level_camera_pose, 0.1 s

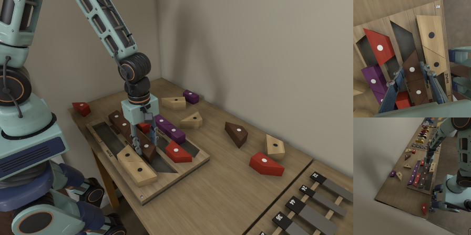R -117 481 527, -1 100 1, -78 0 -63, 49. Base. Camera 537, -1 57 82, 100 3 0
R471620382499600501422500437049 B500500500

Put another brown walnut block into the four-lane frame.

R471620382500600501422500437064
